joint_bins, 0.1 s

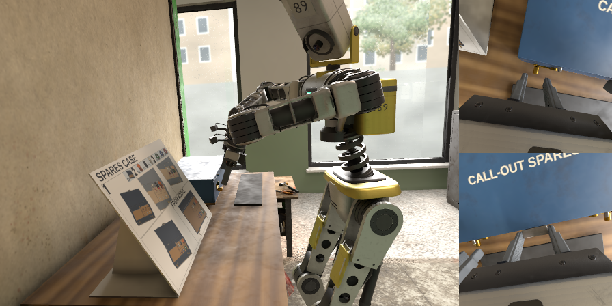R joints 95 69 -113 128 -118 68 -107, 396 -276 101, 31 -5 -95, -14 -99 0, 50. L joints 77 -3 -96 92 56 -85 89, 399 -109 83, 34 -5 -94, -15 -99 0, 32. Torso joints 443. Base. Camera 408 1010 403, -3 -98 -19, -100 4 -6

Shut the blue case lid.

128 128 128 128 128 128 128 102 128 128 128 128 128 128 128 75 128 128 128 128
